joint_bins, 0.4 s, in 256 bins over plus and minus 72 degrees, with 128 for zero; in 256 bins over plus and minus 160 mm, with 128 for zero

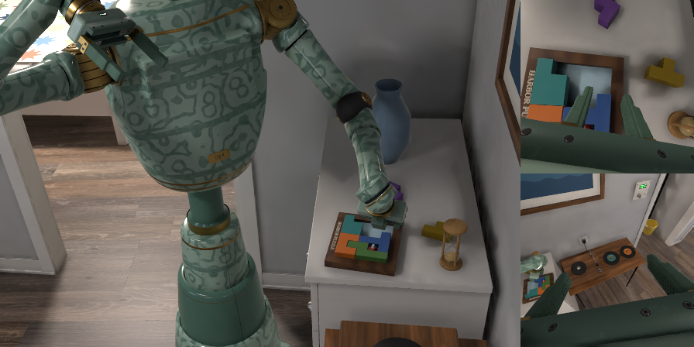R joints 103 63 -45 129 -125 108 -6, 379 -222 665, 77 34 -54, 52 -82 24, 110. L joints 37 26 -50 69 89 -147 34, 398 328 78, -33 44 -83, 80 60 0, 42. Torso joints 604. Base. Camera 1376 -500 1118, -74 36 -57, 49 87 -7

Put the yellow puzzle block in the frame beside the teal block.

128 128 128 128 128 128 128 255 119 147 131 160 108 154 76 136 128 128 128 128
